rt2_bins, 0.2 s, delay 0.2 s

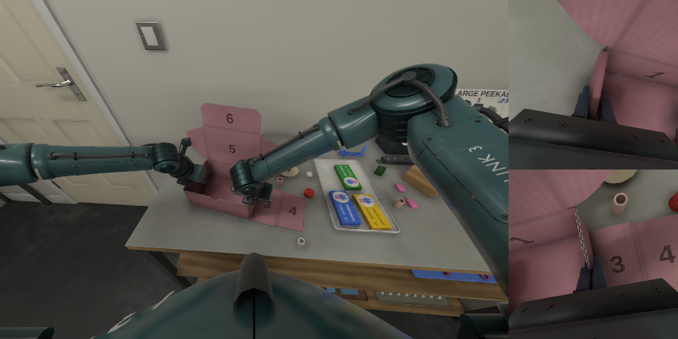R 472 -8 24, 44 -13 -89, -29 -96 0, 2. L 538 189 35, 47 -16 -87, -29 -96 1, 15. Base. Head 0 43. Camera 112 0 483, 73 0 -68, 0 -100 0

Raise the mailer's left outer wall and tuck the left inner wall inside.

0 128 128 128 128 128 128 255 128 128 128 128 128 128 221 128 128 128 128 128
